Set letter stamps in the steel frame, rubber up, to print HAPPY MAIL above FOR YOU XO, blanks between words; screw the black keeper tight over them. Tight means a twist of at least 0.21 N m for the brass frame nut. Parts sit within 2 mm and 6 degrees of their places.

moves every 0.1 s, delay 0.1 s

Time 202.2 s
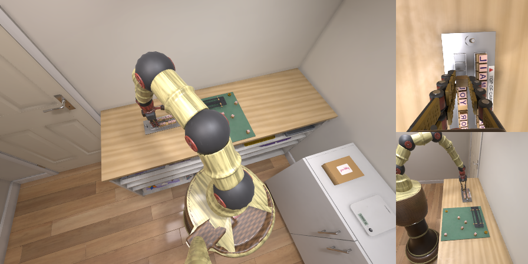C561 R434739398497599510472490596021e477586342

R501505499
R501505500
R502505500
R502504500
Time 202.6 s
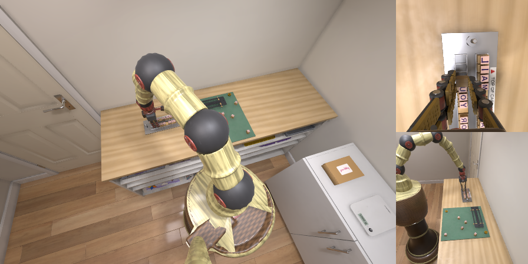C561 R434741397497600510471490595021e476587343

R502504499
R501504500
R501504500
R501504500
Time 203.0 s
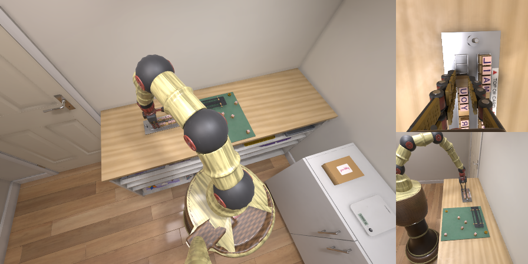C561 R434744397497600510471490595021e476589343

R502504500499500500500
R501503500497500500500
R501502500496500499500
R501501501496500499500
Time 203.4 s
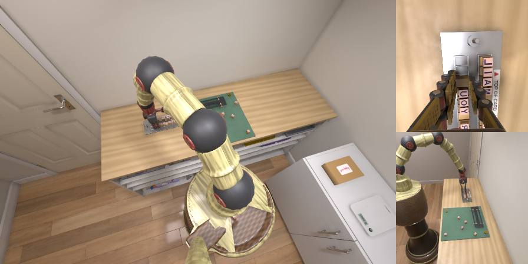C561 R434746398497600508471492595021e475591345

R501500501497500499500
R502499500498500499510
R502499500499500500507
R502499500500500500500
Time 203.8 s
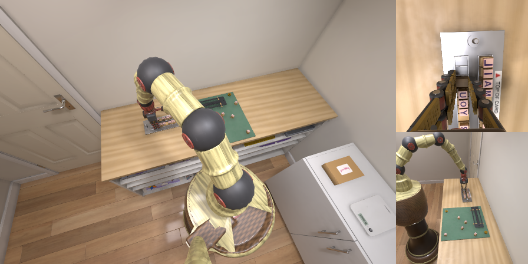C561 R434746398499600503471497596021e475593346

hold
hold
R501499500
hold
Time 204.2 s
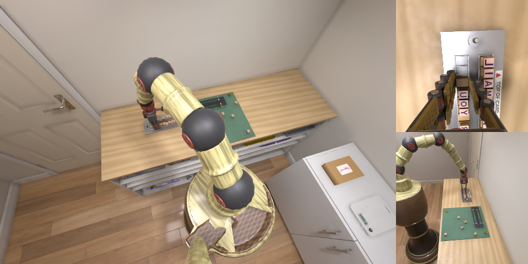C561 R434747398499600503471497596028e475593347

hold
R501496500
R501488500
R503477501500501500500
R514466504500507500500
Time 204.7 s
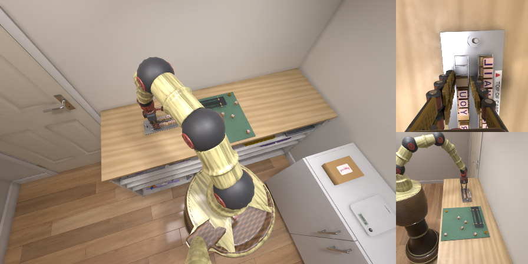C561 R434745398499600503471497596029e475592346

R530463509500513500500
R549472517500519500500
R562486522499523500500
R570497524499527500500
